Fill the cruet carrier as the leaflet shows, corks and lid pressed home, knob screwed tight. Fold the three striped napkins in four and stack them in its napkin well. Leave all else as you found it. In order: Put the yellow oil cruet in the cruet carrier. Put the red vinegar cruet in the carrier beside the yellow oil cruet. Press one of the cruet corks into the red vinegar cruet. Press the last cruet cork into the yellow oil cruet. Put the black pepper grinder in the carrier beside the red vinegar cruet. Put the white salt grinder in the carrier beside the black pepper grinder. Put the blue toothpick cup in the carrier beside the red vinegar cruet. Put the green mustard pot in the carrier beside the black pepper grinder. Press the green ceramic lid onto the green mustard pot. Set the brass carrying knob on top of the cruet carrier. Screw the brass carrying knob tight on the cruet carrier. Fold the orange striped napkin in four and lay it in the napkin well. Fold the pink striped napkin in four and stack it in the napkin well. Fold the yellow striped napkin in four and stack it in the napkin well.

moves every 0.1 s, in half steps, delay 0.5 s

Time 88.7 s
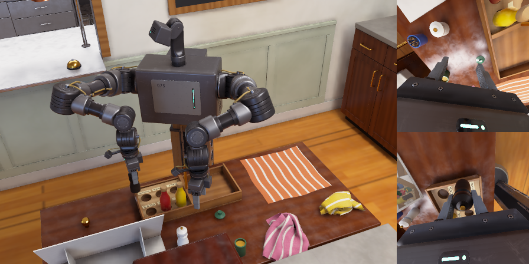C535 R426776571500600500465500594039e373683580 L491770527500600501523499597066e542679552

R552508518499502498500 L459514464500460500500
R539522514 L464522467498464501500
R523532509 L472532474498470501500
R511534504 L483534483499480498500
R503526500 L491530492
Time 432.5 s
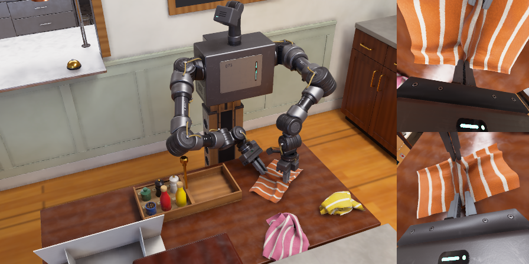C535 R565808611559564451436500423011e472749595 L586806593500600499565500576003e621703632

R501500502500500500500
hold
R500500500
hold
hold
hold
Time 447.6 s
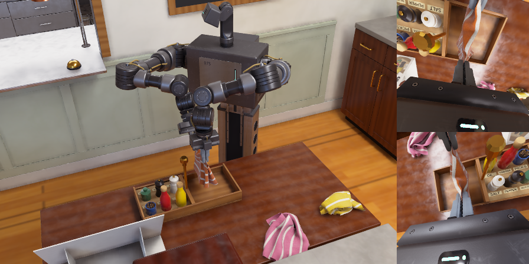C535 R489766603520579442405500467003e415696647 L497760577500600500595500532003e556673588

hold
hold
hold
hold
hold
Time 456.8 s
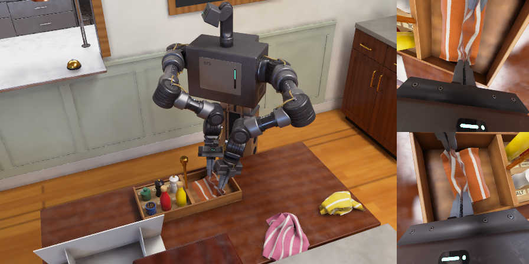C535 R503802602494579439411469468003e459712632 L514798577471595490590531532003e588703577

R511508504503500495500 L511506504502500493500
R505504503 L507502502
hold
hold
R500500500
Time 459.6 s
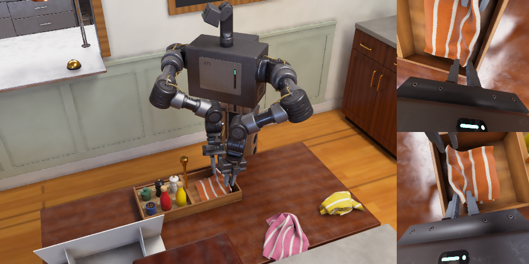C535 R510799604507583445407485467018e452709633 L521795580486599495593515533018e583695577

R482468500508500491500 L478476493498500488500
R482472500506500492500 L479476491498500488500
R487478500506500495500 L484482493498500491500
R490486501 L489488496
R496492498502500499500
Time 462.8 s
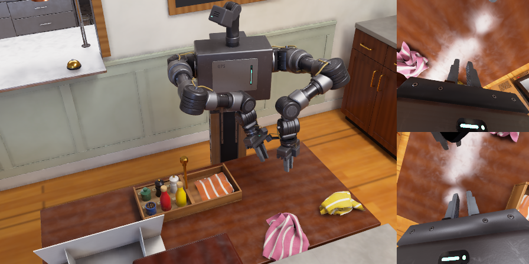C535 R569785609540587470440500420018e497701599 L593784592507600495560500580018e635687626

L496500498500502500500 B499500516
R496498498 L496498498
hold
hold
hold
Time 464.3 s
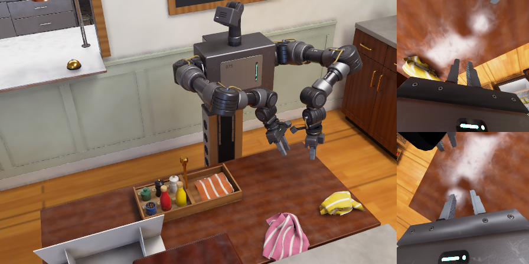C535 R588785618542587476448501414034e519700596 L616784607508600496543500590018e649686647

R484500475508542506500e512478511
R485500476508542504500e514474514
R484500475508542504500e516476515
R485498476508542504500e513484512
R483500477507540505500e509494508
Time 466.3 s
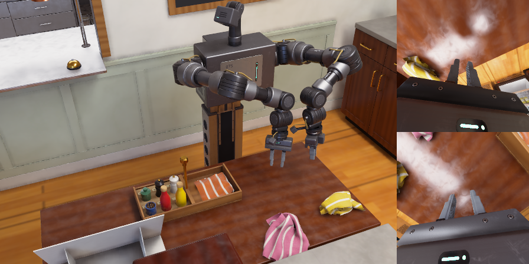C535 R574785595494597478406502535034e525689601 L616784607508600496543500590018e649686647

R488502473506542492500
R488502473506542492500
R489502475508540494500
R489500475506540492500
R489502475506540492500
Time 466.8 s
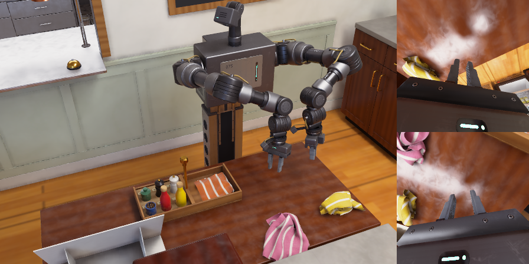C535 R571785589495599485424506564034e520690598 L616784607508600496543500590018e649686647

R488500473506542492500
R488500473506540492500
R488500473506540492500
R489502475506540492500
R491502474506542492500
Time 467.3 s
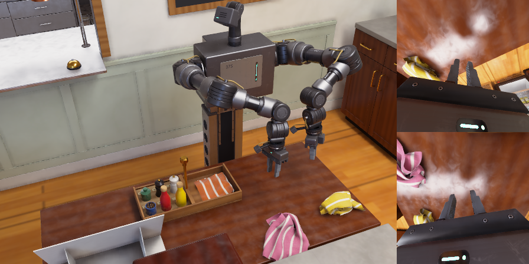C535 R568786583497600492450506586034e514693594 L616784607508600496543500590018e649686647

R491502474506542492500
R491504474504542492500
R492506475499540493500e477508491
R494508474495540491500
R496508474492540491500
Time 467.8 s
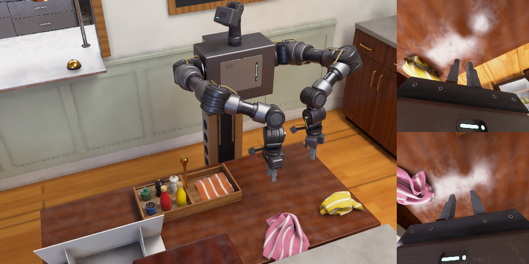C535 R565786576502600498482503598034e507697591 L616784607508600496543500590018e649686647

R495510475492540491500
R495510475494540492500
R494510474494540492500
R495510473492542491500
R494510474492542491500
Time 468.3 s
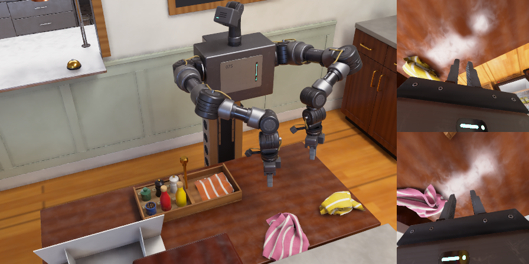C535 R564787570508600496517503599034e502700589 L616784607508600496543500590018e649686647

R492510475492542491500
R494510474494540492500
R494510474494540492500
R494510474494540492500
R494510474492540491500e490510498
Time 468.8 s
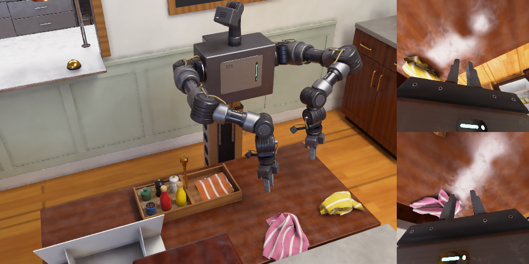C535 R562790564512598487549506587034e497705587 L616784607508600496543500590018e649686647

R492510475492540491500e496512498
R492510475492540491500e499512498
R492510475492540491500e500514500
R494510474492540491500
R494508474494540492500
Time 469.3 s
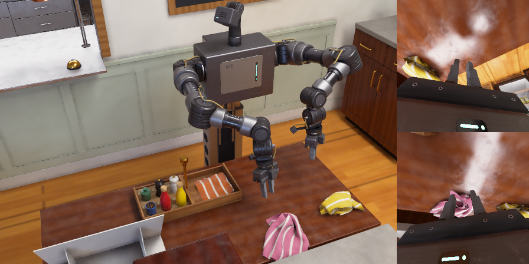C535 R561792557512597477576506565034e496709587 L616784607508600496543500590018e649686647

R493508477494538492500
R494506484495528494500
R495504488496518495500
R498502494499510498500
hold
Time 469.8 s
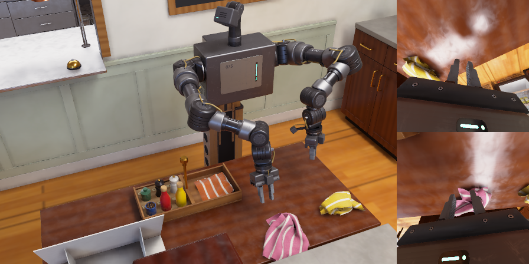C535 R559795551510594467593503536034e496712587 L616784607508600496543500590018e649686647

hold
hold
R502504499
R503510495
R508520488
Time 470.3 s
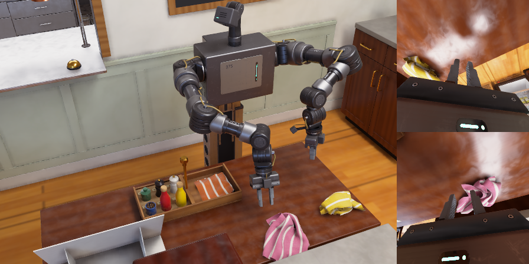C535 R558796548507593463598500518034e497714587 L616784607508600496543500590018e649686647

R511528482
R514534480
R516534479
R516530481
R513526484
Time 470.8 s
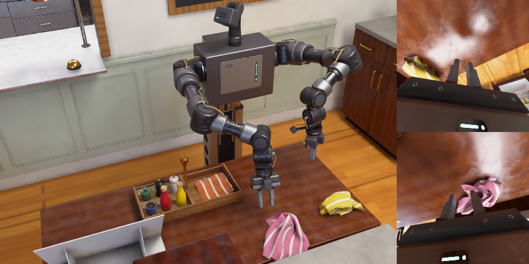C535 R558798547507593463598500518034e498715587 L616784607508600496543500590018e649686647

R511522488
R509522492
R509520492
R509516492
R508512494
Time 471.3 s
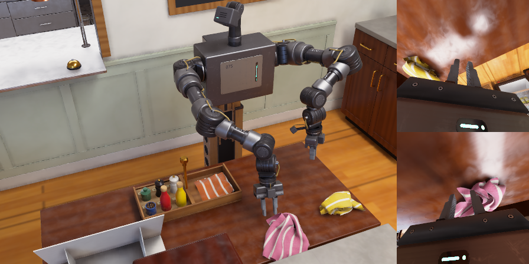C535 R562806542507593463598500518034e504720589 L616784607508600496543500590018e649686647

R505508496
hold
hold
hold
R500502500
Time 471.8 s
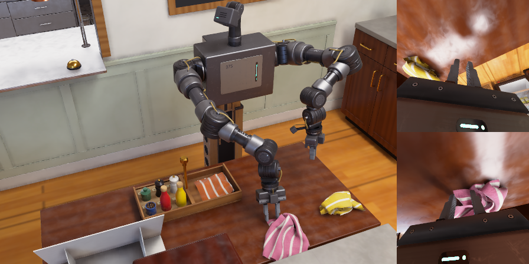C535 R564810540507593463598500518034e508724591 L616784607508600496543500590018e649686647

R500504500
R500506500
R500506500
R498508501
hold
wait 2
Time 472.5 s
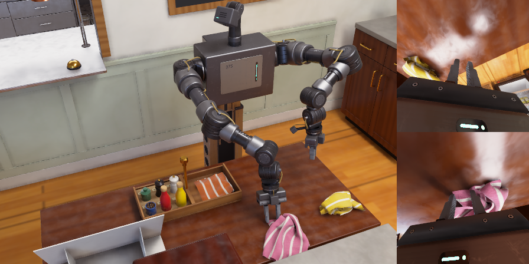C535 R564811540507593463598500518034e509725592 L616784607508600496543500590018e649686647

R500508500501500502497
hold
R500506500
R497506500500500500497
hold
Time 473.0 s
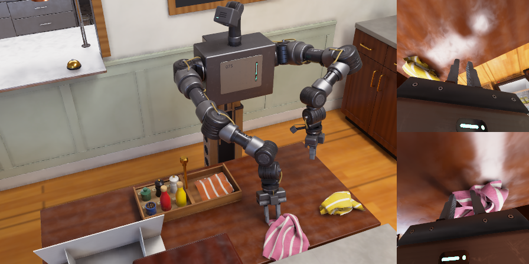C535 R564811540507593463598500518034e509725592 L616784607508600496543500590018e649686647

R497506500501500502497
hold
R497508500500500503497
hold
R497506500500500500497
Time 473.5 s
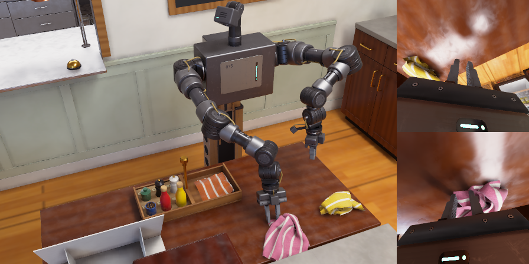C535 R565811540508592463598499518028e508725591 L616784607508600496543500590018e649687647

hold
R497506500501500502497
R496508501
R496508501500500503497
R497506500
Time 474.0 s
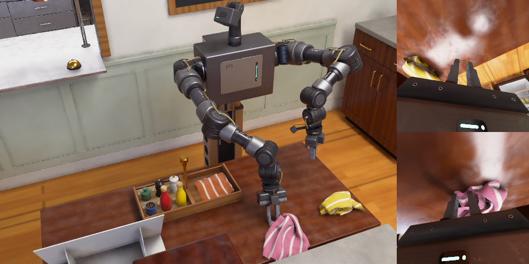C535 R565811540507592463598500518020e509725592 L616784608508600496543500590018e649686647

R497506500501500502497
hold
R497508500501500502497
hold
R496506501500500500497
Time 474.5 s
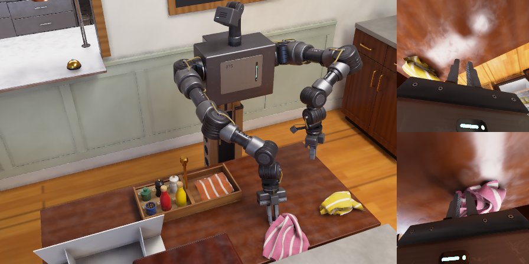C535 R565811540507592462598500518014e509725592 L616784607508600496543500590018e649686647

hold
R496506498
hold
hold
hold
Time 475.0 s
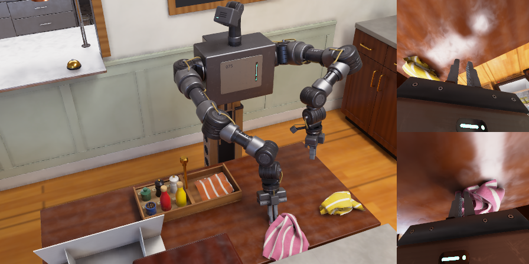C535 R565811540507593463598500518002e509725592 L616784607508600496543500590018e649686647

R498496501501500502497 L499500498501498502514
R497484503 L497500500501498504500
R500460506 L497500500502496509500
R499438511500500503506 L497500503502494512500
R500424516 L497498503502490514500
R500418516 L495498504502490514500
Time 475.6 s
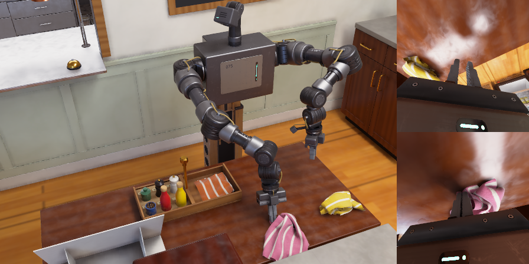C535 R564811540507593463598500518002e508725591 L616784607508600496543500590023e649686647

R499420517503500500500 L497500503502490514500
R498420520504500502500e493444495 L497500503503490516500e513508510
R498422523506498500500e495442497 L496498501503490516500
R501422526507498502500e498440501 L496498501502490514500
R499422527507496502500e497438503 L495498504502490514500
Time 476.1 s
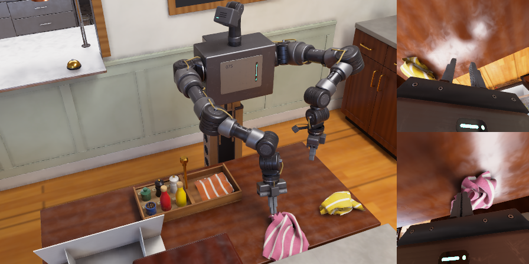C535 R564797543506593463598501519002e506716590 L615783608499600498537502593032e654688650

R501422528507496502500e498428507 L495498504503492516500
R498422528507496502500e499416511 L497498503503492516500
R498422528507496502500e500414516 L496500501502490514500
R499424530507496502500e501414520 L494498502502490514500
R499424530507496502500e502416524 L495498504503490516500
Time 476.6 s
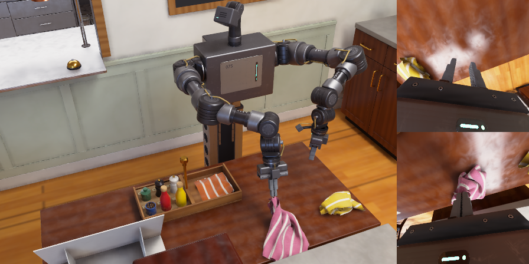C535 R564778548506594467598501520002e504703589 L614783608487599500529504596032e658690653

R499422530507494502500e501416528 L497498503503492516500
R496422529508492504500e499424530 L496498501503490516500
R496424532510484505500e497428531 L496498501502490514500
R496426535510478505500e495438528 L496498501502490514500
R497426537510474505500e493440529 L496498501502492514500
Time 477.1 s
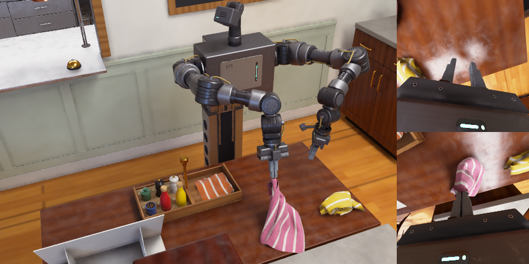C535 R564760555506596472597501524002e504683593 L613783609475597501521505598032e663693656

R495426538511474504500e496436535 L496496501503490516500
R495426538512472505500 L497498503503490516500
R495428538511472507500 L497498503502490514500
R497428537510472505500e505446543 L496496501502492514500
R496430535510470505500e506444547 L496496501502492514500
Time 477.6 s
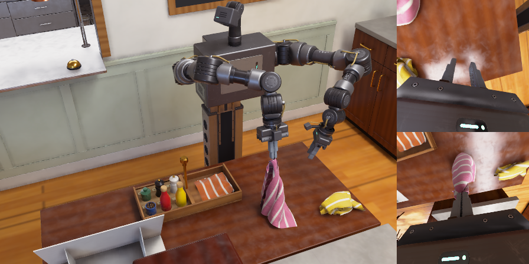C535 R563742563506598480593502537002e503666600 L612782609463593500513505599032e668697660

R493436532510468505500e506450544 L496498501503490516500
R495448528507466505500 L497498503503490516500
R495464522504464505500 L496498501503490516500
R497476518501460504500 L497496500502490514500
R497482515501458504500 L497496500502490514500
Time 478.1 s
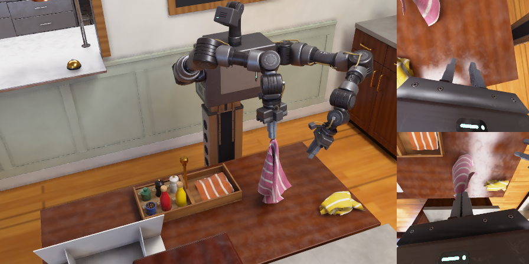C535 R563724572506599490581501558002e503652610 L611782609452587499505504600032e672701664

R497482515501458504500 L496496501502492514500
R497482515503458503500 L494496500501492517500
R497482515501458502500 L494496500500492516500
R497484515500458503500 L493498498499492517500
R497482515500458503500 L492496499496494517500
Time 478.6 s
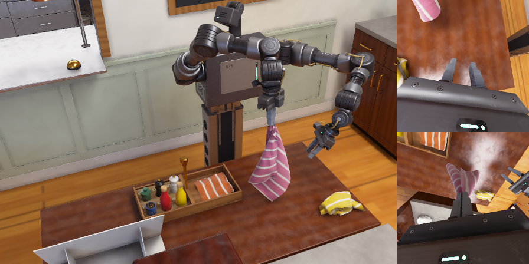C535 R562715577504600494560502580002e504645616 L611781609441581496496502600032e675705668

R497480515501458504500 L492496499496496517500
R497480515501458504500 L493494498496496517500
R499480517500458503500 L492494496496496517500
R497484515501458502500 L492494499496494517500
R497482515503458503500 L492494499496494517500
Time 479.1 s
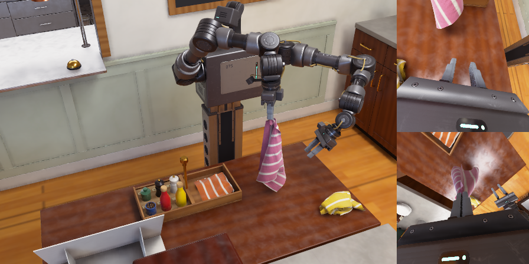C535 R561711581503600496528502596002e504641620 L609780609431572492490501599032e678711673

R496482514501458504500 L493494498494494518500
R499482514500458503500 L493496498494496518500
R499484514500458503500 L494496500496496517500
R496488511501458502500 L493494498496496517500
R496490508501458502500 L492494496496494517500
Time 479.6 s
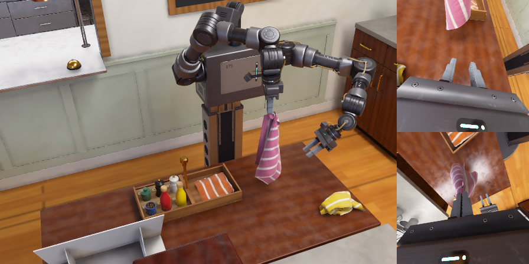C535 R561707584502600499494502600002e505638626 L607779609423562487486502599032e681716677

R497494505500458500500 L492494496496494517500
R498496507500458500500 L492494499497496518500
R500498506500458500500 L493494498497496518500
R498498504500458500500e496500498 L493494498496494517500
R497498503500458500500 L493494498496494517500
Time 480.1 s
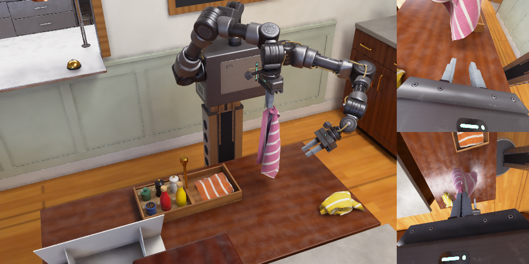C535 R560703587500600499459501591002e506634630 L606778608415550482482504598032e682722681

R497498503500458500500 L494494500496496517500
R497498505500458500500e496498501 L495494497496496517500
R498496507500458500500 L495494497496494517500
R498496507500458500500 L494494500496494517500
R498496504500458500500e496500498 L494494500494494518500
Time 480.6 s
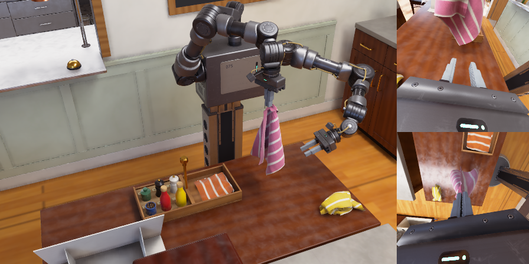C535 R560703588500600499430501572002e505633632 L604776608410537477477503597032e683729685

R498498504500458500500 L494494500496496517500
R498498504500458500500 L493494498496496517500
R497498505500458500500e497496503 L493492498496496517500
R497496505500458500500 L493494498496494517500
R497496505500458500500e496500498 L494494500496494517500
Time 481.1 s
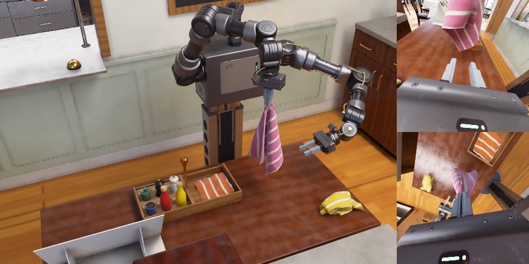C535 R560702590500600499410501543002e504633632 L603775607407523472472503596032e683735689

R498496504500458500500 L494494500496494517500
R500498506500458500500 L496494498496496517500
R498498504500458500500e497498500 L496494498496496517500
R498498504500458500500 L496494498496496517500
R498498504500462500500 L496496498496494517500
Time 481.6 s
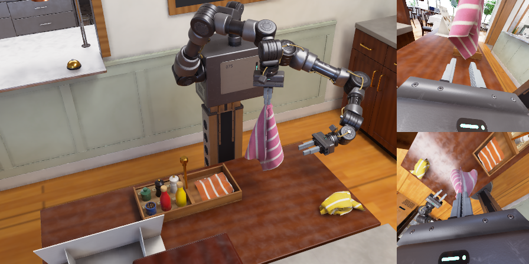C535 R559702591501600499400501510002e503632633 L601774607406510468468502595032e682742691

R498498504500470500500e497500500 L496496498498496513500
R498498504500480500500 L497496500498498510500
R498500501500490500500
hold
R500500500
